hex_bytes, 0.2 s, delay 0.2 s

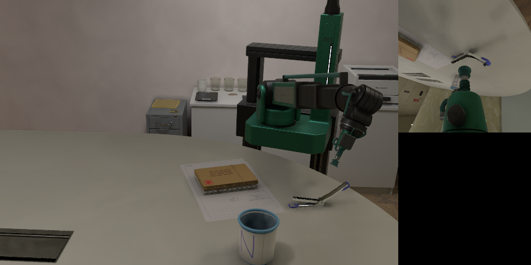R 361 504 1038, -42 87 -26, 89 33 -32, 40. Camera 598, 0 37 93, 100 0 0

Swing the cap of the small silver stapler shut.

85489D8719AE7FA7E3000
